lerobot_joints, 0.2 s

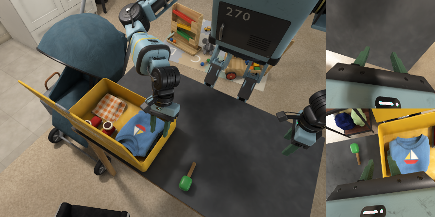R joints 85 28 -77 89 51 -71 58, 595 -105 153, 40 13 -91, 9 -99 -10, 39. L joints 112 63 -116 122 -107 67 -23, 405 303 152, 9 0 -100, -99 -9 -9, 60. Torso joints 459. Base. Camera 888 90 806, -48 -30 -82, -52 85 0
{"right_j1.pos": 84.9, "right_j2.pos": 27.5, "right_j3.pos": -77.4, "right_j4.pos": 88.7, "right_j5.pos": 50.8, "right_j6.pos": -71.3, "right_j7.pos": 57.7, "right_grip.pos": 36, "left_j1.pos": 112.4, "left_j2.pos": 63.3, "left_j3.pos": -115.6, "left_j4.pos": 121.7, "left_j5.pos": -106.8, "left_j6.pos": 67.1, "left_j7.pos": -22.7, "left_grip.pos": 55, "t1.pos": 459.2, "forward.pos": 0.0, "left.pos": 0.0, "turn_left.pos": 0.0}

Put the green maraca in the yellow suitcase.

{"right_j1.pos": 84.9, "right_j2.pos": 22.1, "right_j3.pos": -77.7, "right_j4.pos": 86.1, "right_j5.pos": 49.7, "right_j6.pos": -71.2, "right_j7.pos": 59.0, "right_grip.pos": 32, "left_j1.pos": 112.3, "left_j2.pos": 63.3, "left_j3.pos": -115.6, "left_j4.pos": 121.7, "left_j5.pos": -106.8, "left_j6.pos": 67.0, "left_j7.pos": -22.8, "left_grip.pos": 55, "t1.pos": 459.1, "forward.pos": -0.1, "left.pos": -0.1, "turn_left.pos": 0.0}
